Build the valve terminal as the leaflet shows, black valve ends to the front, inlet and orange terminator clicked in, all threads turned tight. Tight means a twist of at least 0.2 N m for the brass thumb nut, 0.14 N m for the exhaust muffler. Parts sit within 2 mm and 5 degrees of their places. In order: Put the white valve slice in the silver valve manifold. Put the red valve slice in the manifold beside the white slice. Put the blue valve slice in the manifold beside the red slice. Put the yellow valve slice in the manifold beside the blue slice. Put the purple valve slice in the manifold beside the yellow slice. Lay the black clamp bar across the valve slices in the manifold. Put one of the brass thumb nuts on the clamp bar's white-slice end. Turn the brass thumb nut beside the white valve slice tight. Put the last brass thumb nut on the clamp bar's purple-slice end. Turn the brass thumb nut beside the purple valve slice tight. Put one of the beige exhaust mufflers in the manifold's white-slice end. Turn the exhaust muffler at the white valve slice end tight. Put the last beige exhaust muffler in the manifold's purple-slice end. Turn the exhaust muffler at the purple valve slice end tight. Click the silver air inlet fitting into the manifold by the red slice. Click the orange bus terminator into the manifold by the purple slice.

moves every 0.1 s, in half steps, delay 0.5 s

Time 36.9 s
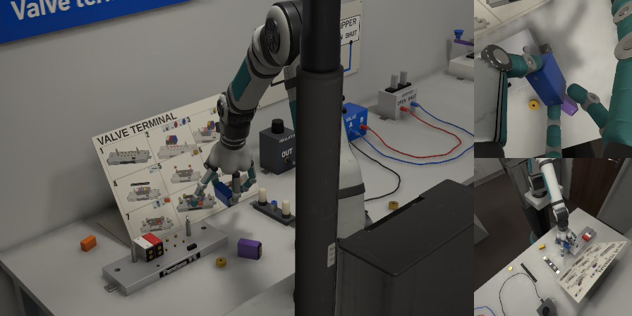C526 R483694600487597522577524441048t500467646i589471645m515521644r480530647l410471645e520571510

R465538483491500504500r504487496
R487542493
R500534500500500502500
R502520500
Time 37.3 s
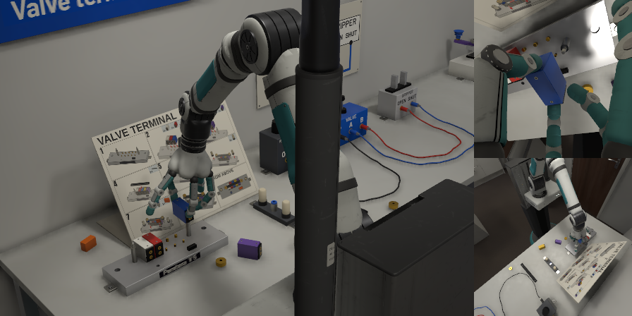C526 R458698590482598495576511436048t500467646i589471645m515521644r480530647l410471645e509578519

R502508500
hold
hold
hold
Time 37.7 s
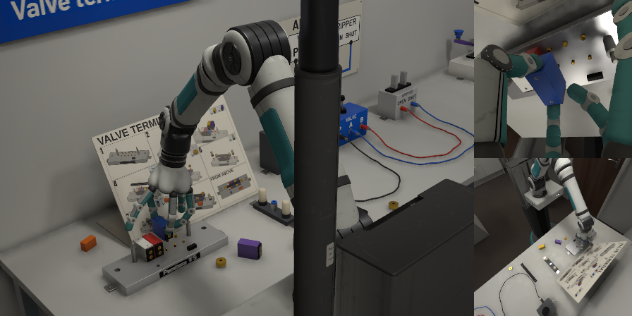C526 R448707585481597488576507436048t500467646i589471645m515521644r479530647l410471645e503584524

hold
hold
R504498499
hold
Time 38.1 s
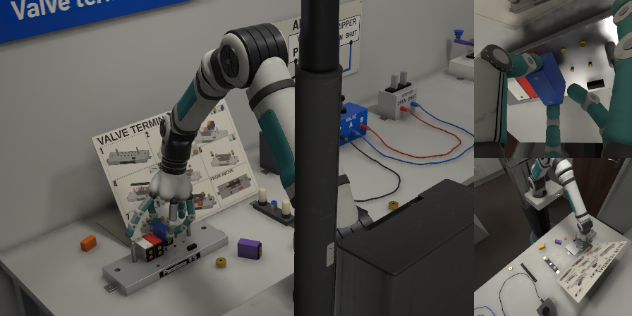C526 R448710586481597488576507436048t500467646i589471645m515521644r479530647l410471645e502585525

R504498501
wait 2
Rr506489496
R499500498500498498500
R495502495501496496500
R493504494
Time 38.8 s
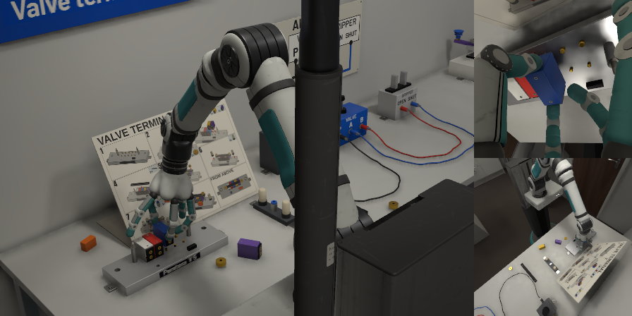C526 R449710586481597488576507436048t500467646i589471645m515521644r479530647l410471645e502585525

R497504497500498498500
R500506498
R502508499
R502510499
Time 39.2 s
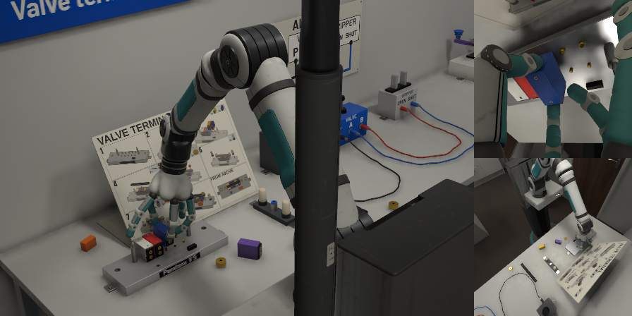C526 R448710586483598488577506437048t500467646i589471645m515521644r479530647l410471645e502586525

R502510499
R502510499
R502508499
hold
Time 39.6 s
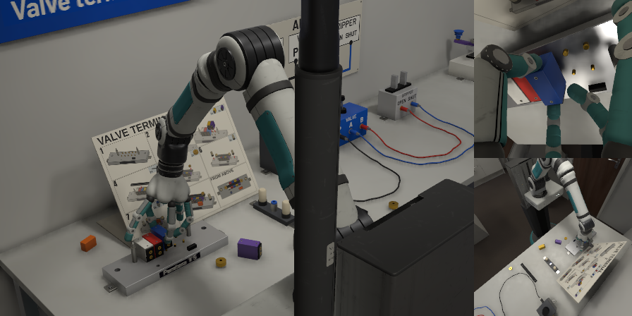C526 R447712585484598488578505438048t500467646i589471645m515521644r479530647l410471645e501586526

hold
R502498499
hold
hold
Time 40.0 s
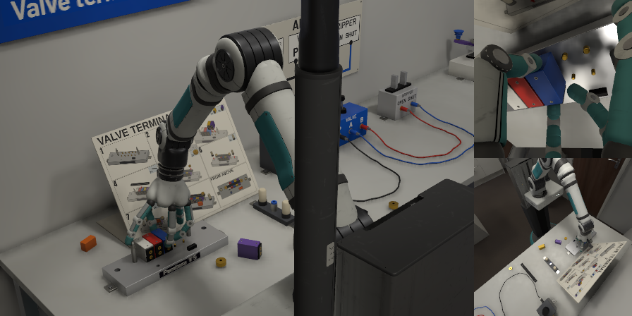C526 R447714585483598488578505438048t500467646i589471645m515521644r479530647l410471645e500588527

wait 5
Rt500506498r504490497
R502502499t500502499r502496499
Rt500499500r500501500
Rm501501500
Rr499501500
Rt500499500m501502500
Rt500497500m502503500r498502500
Rt500494500i507498497m505507501r496504500l495499497
Ri513496492m506508502r497503500l485495491
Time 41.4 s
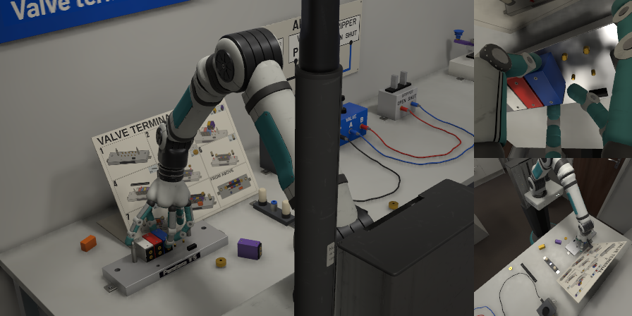C526 R447715585483598488578505438049t500466646i589471645m515521644r479530647l410471645e500588527

R502496499t500497500i516495490m506507502r499501499l485496491
R502490499i515495489m504505502r500499500l483495488
R502480500i511497492l490497493
R508466500502500500500i507498494r500499500l493498495
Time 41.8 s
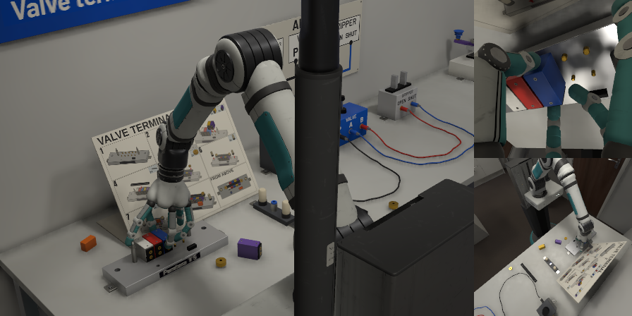C526 R447715585484598488578505438052t500464646i589471645m516523644r478532647l410470645e500588527

R525458498508496500500t500497500i504499496m503503500r499501500l496499497
R563462498527486501500m503504500r498502500
R598472498542480498500i502499498
R618482497549476496500
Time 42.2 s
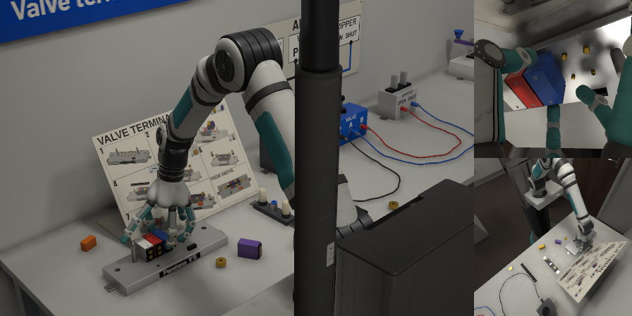C526 R447714585484598488578505438064t500459646i605466636m522531646r476534647l396466636e500587527

R624490499546472491500
R626494499535470486500
R628498502523470483500
R629502504508470484500
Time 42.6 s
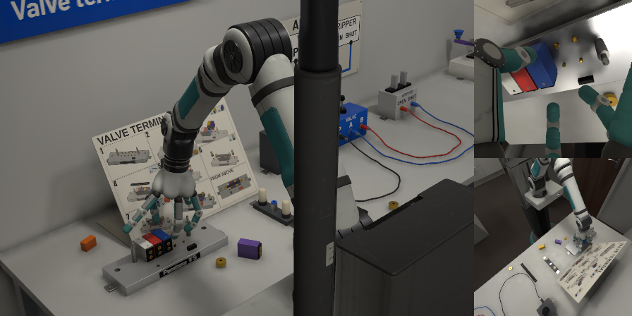C526 R454707585484599496581511442069t500457646i611464630m525534646r475534647l388464630e506580520

R631504505498470483500
R631508505491470485500
R627512504491470487500
R621518502496474491500
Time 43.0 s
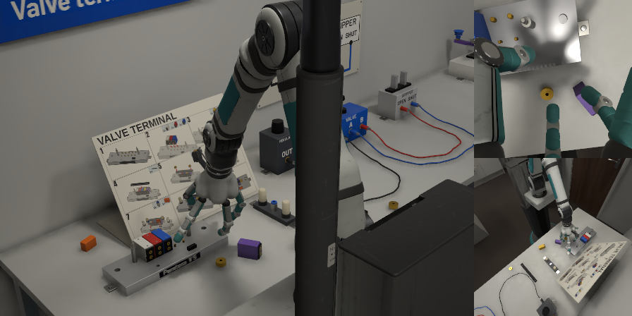C526 R480704586486596525591522466072t500456646i613463629m526536646r474535647l388464630e518570507

R607522503500480494500
R581522500501486496500
R554520499500492498500
R529516499
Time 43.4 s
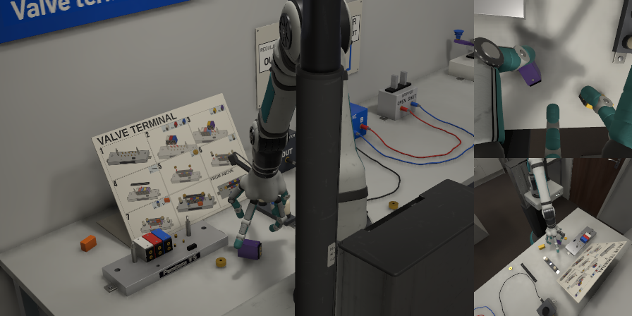C526 R508705587491597524599512488072t500456646i613463629m526536646r474536647l387464630e527568505

R515510500500500498500
hold
hold
hold
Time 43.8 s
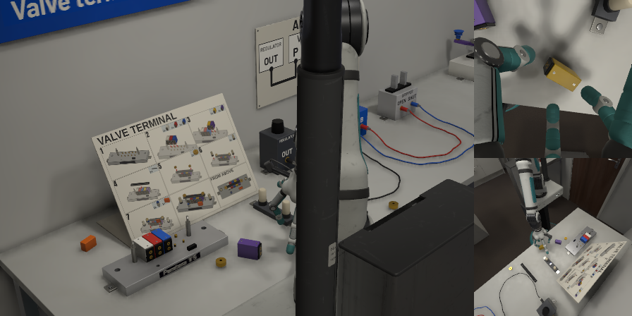C526 R531709587491597521600508504072t500456646i613463629m526536646r474536647l388464630e534570509

hold
hold
R500500500
hold
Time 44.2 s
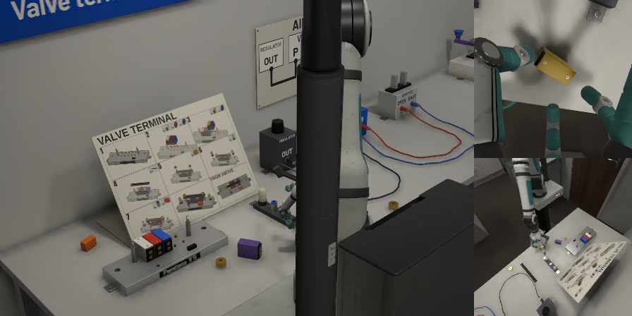C526 R535712587492597521600507506072t500456646i613463629m526536646r474536647l388464630e536571511

hold
R500506498
R500516498
R500528500
R500536500t500501500m499499500r501498500
R500532498t500505500m497496500r504495500
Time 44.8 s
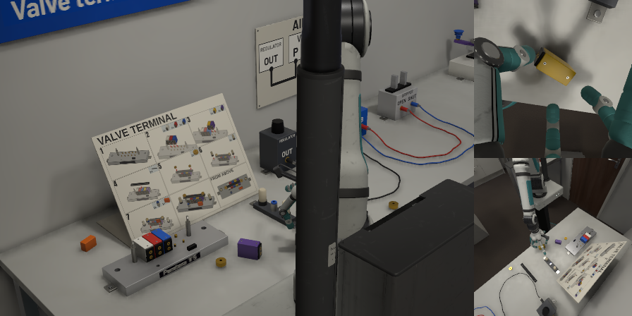C526 R535712587492597521600507506072t500456646i613463629m526536646r474536647l388464630e535571512

R500520498t500508500m495493500r506493500
R500510498t500510500m494491500r504494500
Rt500505500m497496500r503495500
Rm501501500r503496500
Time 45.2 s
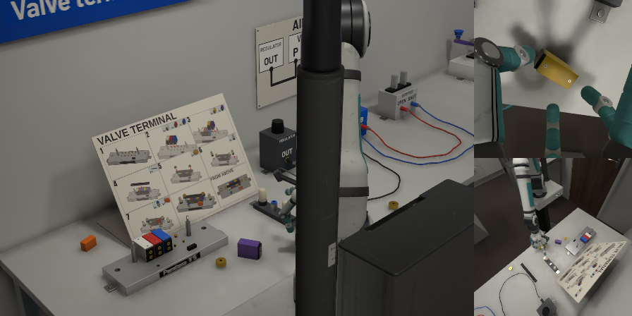C526 R535716587492597521600507506072t500456646i613463629m526536646r474536647l388464630e536572515

Rt500503499i499500501m498498499r502497499
Rt500507498i496501504m496494498r503496498l503501502
Rt500509497i494502505m494491497r504495497l506502506
Rt500508497i494502505
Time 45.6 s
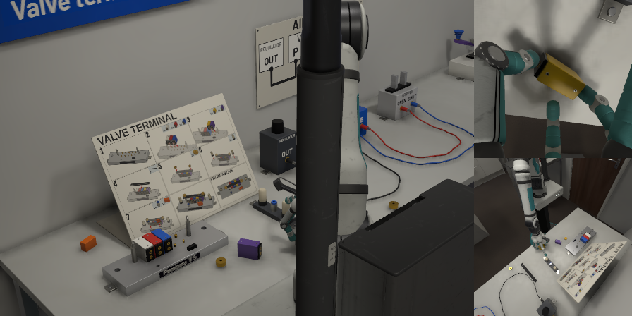C526 R535721587492597521600507506058t500464646i613463629m522530647r479530647l388464630e536574519

Rt500509497i494502505m494490497r503496499l506502505
R500496498i494502505r502497499l506502505
R500492498i494502505l506502505
R500484500i494502504m495488496l506502504
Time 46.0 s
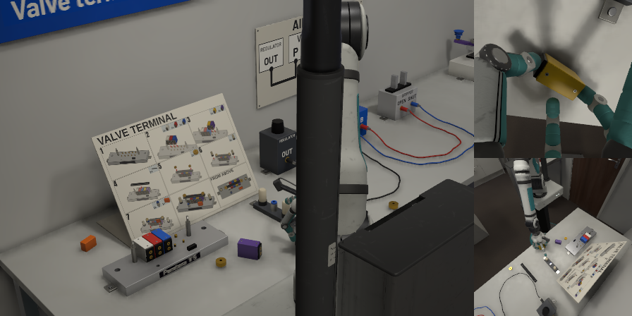C526 R535721587492597521600507506053t500466646i612463630m521530647r481526646l388464630e536574519

R498466500i494502504l504501503
R494446499500496500500i494502504
R473424499499484498500i494502504l503501502
R449412499500470494500l501500500
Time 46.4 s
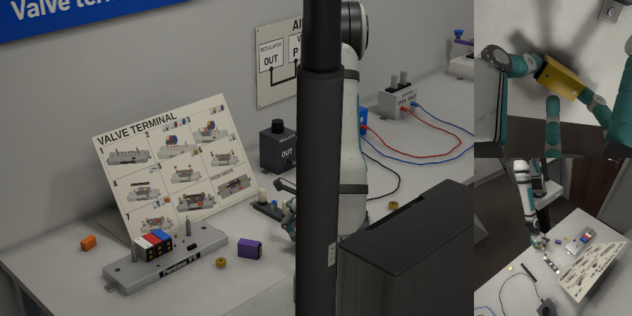C526 R535721587492597521600507506047t500468646i605466636m520531647r485521644l395466636e536574519

R425418501505454489500
R408434503508440486500i500501500l501500500
R400452503512432485500m496487496l504501502
R396464502517428484500
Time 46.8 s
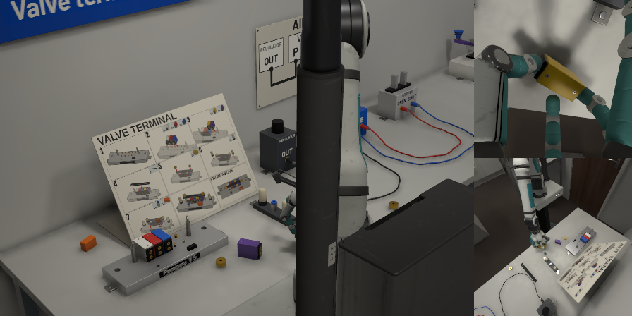C526 R534714588492597521600507507046t500468646i598468641m520531647r485520644l400468640e535571513

R392476501516426486500i499500500l505502503
R392484503514424487500
R391492505505422489500
R391498505494422490500i498501501l502500501
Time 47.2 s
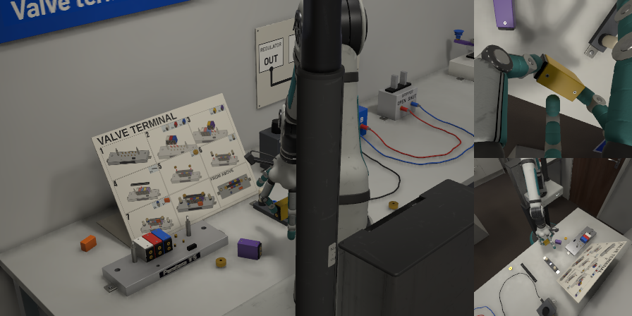C526 R518697588493597522592498539046t500468646i593470644m520531647r485520644l402468641e530567501

R393508506483422494500
R395514508474424497500i497501501l501500500
R403524508468428502500
R412532506467436506500
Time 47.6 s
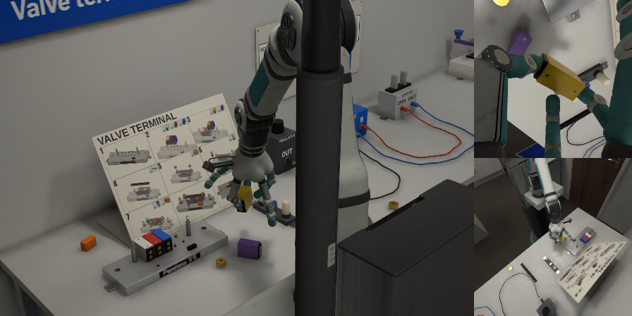C526 R495691589491595528556481581046t500467646i593470644m521530647r485520644l407470644e525566497

R433540505476452506500i499500500m494488496l502501500
R454544503486470505500
R479544501495486505500
R496540499
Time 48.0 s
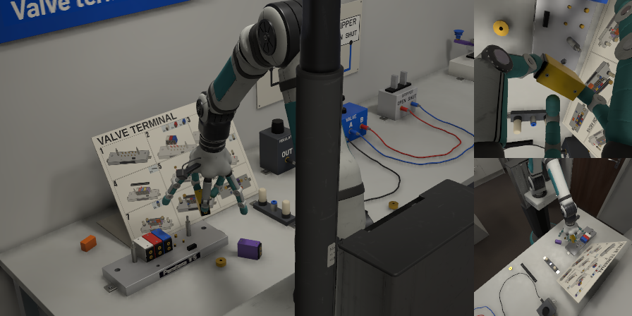C526 R471693590485598510500490599046t500467646i591471645m521530647r485520643l409470645e516571509

R502530499
R502518499
R502506500
hold
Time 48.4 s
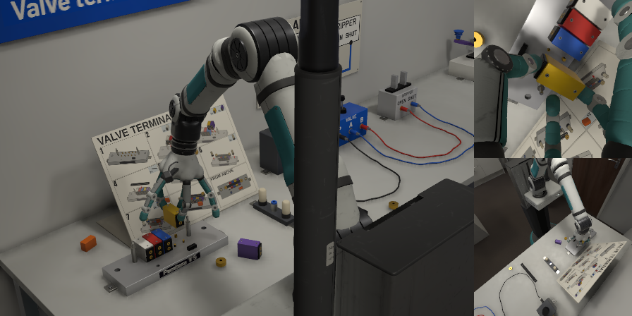C526 R455702590483598486463507593046t500467646i589471645m521530647r485520643l411471645e506583525

R502498499
hold
hold
hold
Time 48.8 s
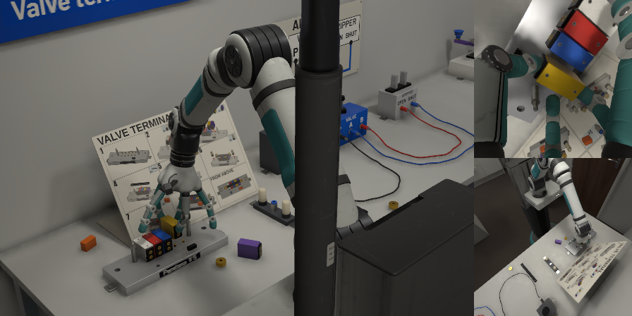C526 R454709590482597485461507592046t500467646i589471645m520530647r485520643l412471645e504586528

R500500498
R499504496
R498506493502500500500
R498506493
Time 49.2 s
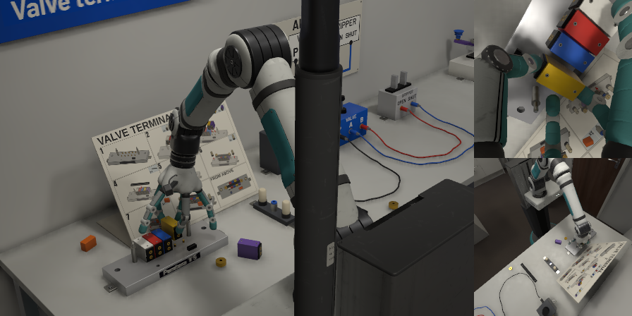C526 R454709590482597485461507592046t500467646i589471645m520530647r485520643l412471645e504586528

R499506496
R502510499
R502510500
R502508500
R502508499
